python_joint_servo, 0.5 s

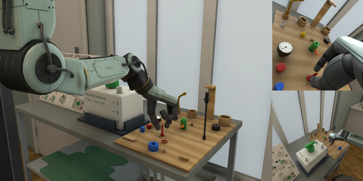R joints -64 -9 98 -30 -60 50, 335 350 53, 5 2 -100, 92 38 6, 5, tips 20 38 148, 21 73 150, 8 53 89, -13 48 80. Torso joints 813. Base. Camera 301 -458 385, -7 97 -24, 100 7 -1
arm.servo_j([-1.116, -0.163, 1.715, -0.516, -1.050, 0.867])
arm.gripper.move(0.005)
arm.move_thumb(0.020, 0.038, 0.148)
arm.move_index(0.021, 0.073, 0.150)
arm.move_middle(0.008, 0.053, 0.089)
arm.move_ring(-0.013, 0.048, 0.080)
torso.move(0.813)
base.move(0.000, 0.000, 0.000)

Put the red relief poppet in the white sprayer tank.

arm.servo_j([-1.118, -0.168, 1.715, -0.523, -1.038, 0.878])
arm.gripper.move(0.000)
arm.move_thumb(0.020, 0.042, 0.148)
arm.move_index(0.021, 0.070, 0.150)
arm.move_middle(0.008, 0.052, 0.089)
